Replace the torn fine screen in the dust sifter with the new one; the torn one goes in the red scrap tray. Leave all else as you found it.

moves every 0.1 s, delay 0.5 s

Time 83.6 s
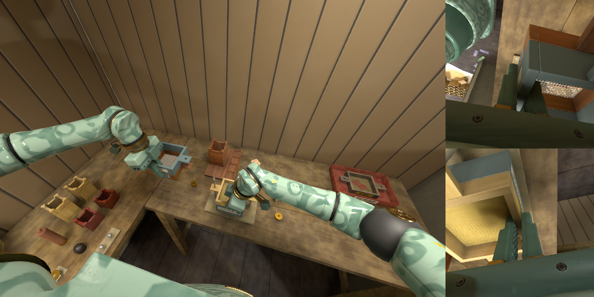C545 R506649325470595510471501404007e579582277 L450619338530595490530501595008e381557294

hold
R501497499
R501491499
R500480499 L503499499
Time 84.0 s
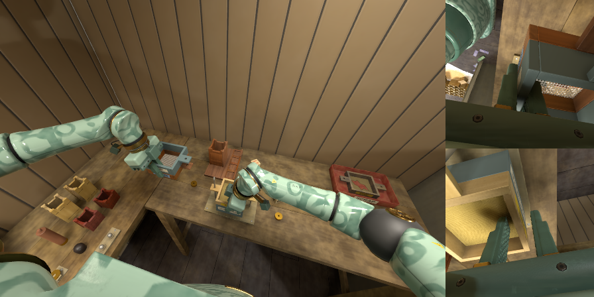C545 R506649325470595510471501404028e579582277 L450619338530595490530501595008e381557294

R500466499 L510499497
R502456500 L519499495
R506451499499498499500 L530499493
R517457498500496497505 L539499490
R536474498501491495500 L546499489
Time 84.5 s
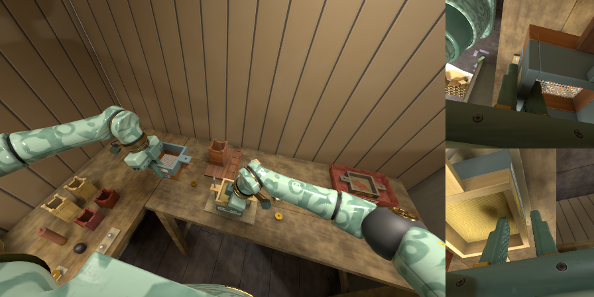C545 R507646325470595510471501404028e580581277 L450619338530595490530501595008e381557294

R551490497501488494505 L550499488
R557498496501486493500 L551500488
R558500496500486492504 L551499487500501499500
R557501496500486492500 L550499487
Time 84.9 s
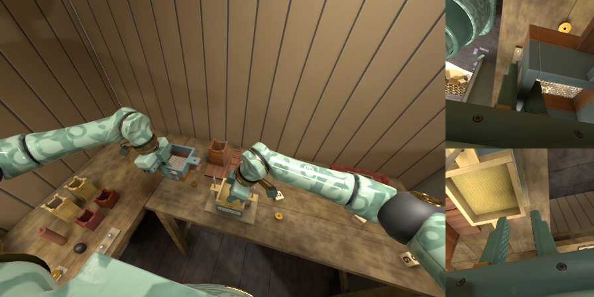C545 R508628325471595510473502404029e585573281 L460619336530595490530501595008e384559297

R555506496500485492506 L549500488
R550518497499483491500 L550500488
R541531498499483491505 L545505489
R523544498499484491500 L531517493
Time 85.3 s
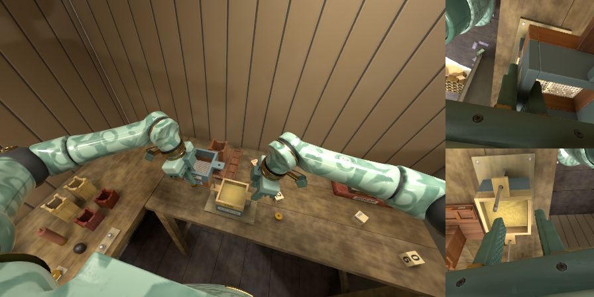C545 R530623323479597507491505401042e598564278 L481619330530595490530501595008e396567306

R509550498499486492500 L517524496
R501548499499490495500 L506522498
R500541499500494497500 L500515499
R500529499
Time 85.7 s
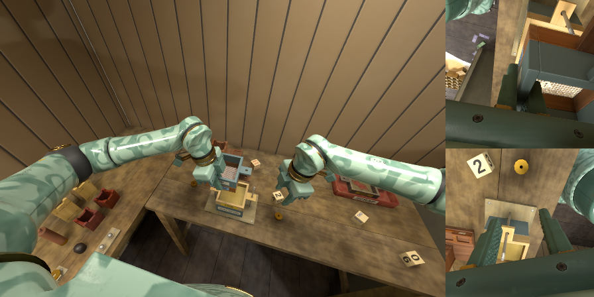C545 R552629322490599503516504401053e609559272 L503620325530595489531501595008e413573314

R500517499501499499503 L500501499
R500507499
R499502500500500500500
R499500500 L499499500
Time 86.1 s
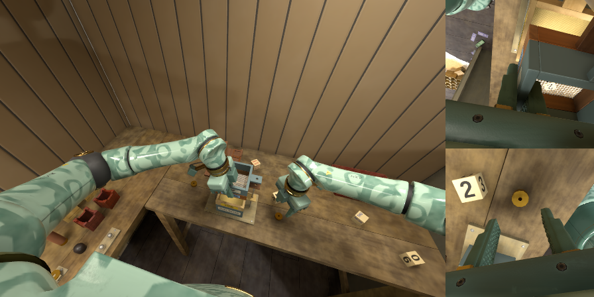C545 R557649321499600500534500406053e605566272 L510629323530595489531501595008e422579313

L499499500500500501500
R500499499
hold
hold
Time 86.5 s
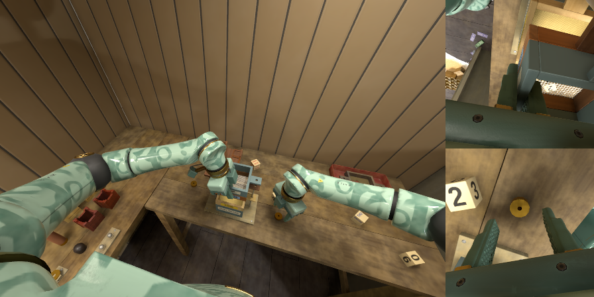C545 R557656322500600500535500406056e601571273 L510630323530595489531501595008e422580313

hold
L500501500
L499503501501500500500
L499504501
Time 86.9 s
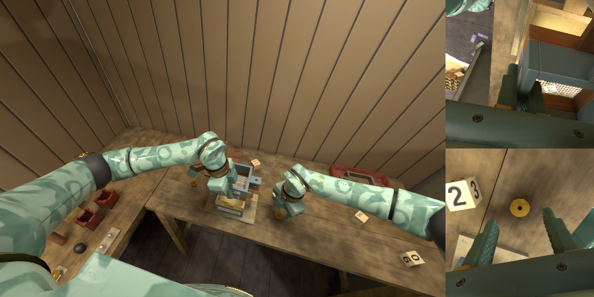C545 R557656321500600500535500406056e601571273 L510630323530595489531501595008e422579313

L499505500
L500505500
L500504500
L500504500
L500505499
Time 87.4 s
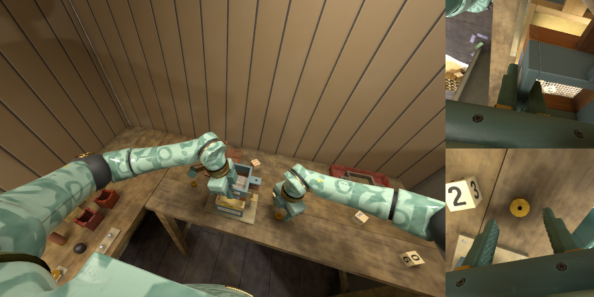C545 R557656321500600500535500406056e601571273 L509631323529595490531501595008e422580313

L500504499
L500504500
L500505500
L499505500
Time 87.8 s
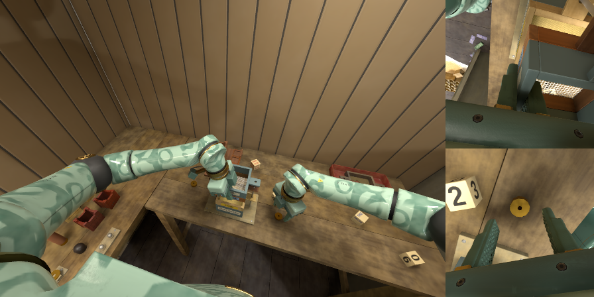C545 R557656321500600500535500406056e601571273 L509633323529595490531501595008e422581312

hold
L500500500
hold
L500499499
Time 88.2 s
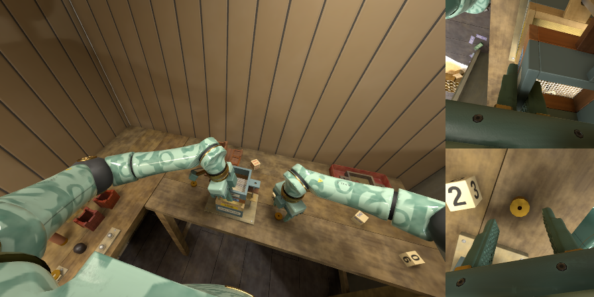C545 R557656321500600500535500406056e601571273 L510636323529595490531501595008e423582312

hold
L500503500
L500509500
L500512499
L500511500
L500509502
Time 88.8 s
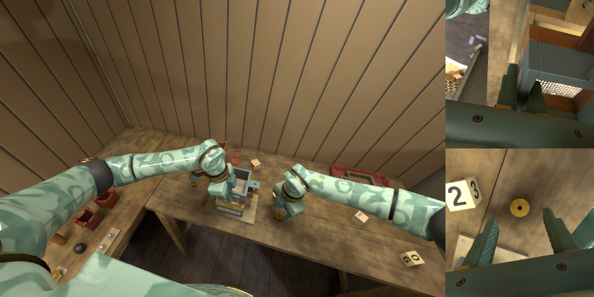C545 R557656321500600500535500406056e601571273 L510637323530595490531501595008e423582311

L501508504
L499505503
L496501501
L495501499
